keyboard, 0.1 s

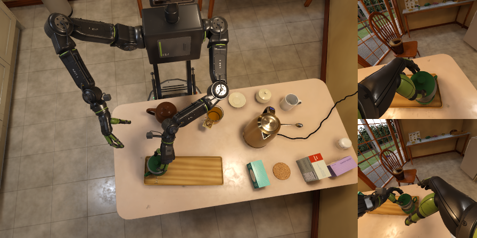R -253 1000 303, 69 70 -16, -22 -1 -98, 96, tips 15 -12 123, 21 106 124, 4 106 125, -13 107 122, -28 104 102. L -114 1164 205, -45 88 -15, -31 0 95, 57, tips 15 -11 125, 24 -83 125, 6 -83 125, -10 -40 66, -22 -39 59. Base. Camera 1335, 0 94 35, 100 1 0

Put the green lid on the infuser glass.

L> d7 r12 w6
